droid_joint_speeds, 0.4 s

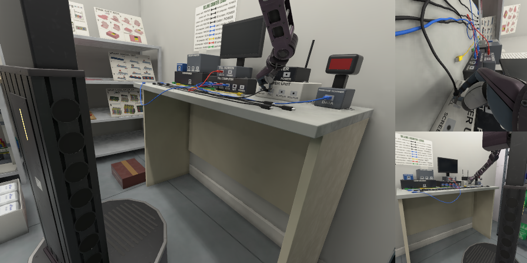R joints 44 62 -83 52 -6 35 18, 506 -436 890, 61 -20 -77, 31 95 0, 0, tips 15 30 104, 13 49 105, 5 38 53, -8 36 47, -18 35 43. Torso joints 811. Base. Camera -288 -626 939, 79 52 -31, 57 -82 6

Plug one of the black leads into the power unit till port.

[0.02, -0.02, -0.01, -0.05, -0.02, 0.01, 0.02, 0.99, 0.000, 0.000, 0.000, 0.000, 0.000, 0.000, 0.000, 0.000, 0.000, 0.000, 0.000, 0.000, 0.000, 0.000, 0.000, 0.000, 0.000, 0.000, 0.000]
